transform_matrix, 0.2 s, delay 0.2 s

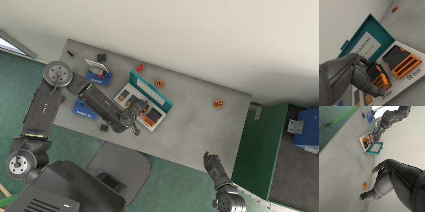R 433 -346 1022, 55 -9 -83, 16 99 0, 44, tips 13 1 105, 12 77 105, 5 37 62, -9 34 56, -19 34 49. L 455 48 886, 8 10 -99, -99 11 -7, 47, tips 13 1 105, 13 -79 105, 5 -38 52, -8 -36 46, -18 -35 42. Base. Camera 370 -91 1911, 14 7 -99, 56 -83 2
right matrix: -0.817 0.164 0.553 0.433 0.137 0.987 -0.090 -0.346 -0.561 0.003 -0.828 1.022; gripper: 0.044; thumb: 0.013 0.001 0.105; index: 0.012 0.077 0.105; middle: 0.005 0.037 0.062; ring: -0.009 0.034 0.056; little: -0.019 0.034 0.049
left matrix: -0.104 -0.992 0.076 0.455 -0.989 0.111 0.096 0.048 -0.103 -0.065 -0.993 0.886; gripper: 0.047; thumb: 0.013 0.001 0.105; index: 0.013 -0.079 0.105; middle: 0.005 -0.038 0.052; ring: -0.008 -0.036 0.046; little: -0.018 -0.035 0.042
base: 0.000 0.000 0.000

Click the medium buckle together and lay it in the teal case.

right matrix: -0.816 0.162 0.555 0.433 0.135 0.987 -0.090 -0.346 -0.562 0.002 -0.827 1.022; middle: 0.005 0.036 0.063; little: -0.018 0.034 0.048
left matrix: -0.112 -0.989 0.101 0.455 -0.990 0.119 0.074 0.048 -0.085 -0.091 -0.992 0.881; gripper: 0.032; thumb: 0.014 -0.015 0.106; index: 0.013 -0.062 0.106; middle: 0.005 -0.038 0.053
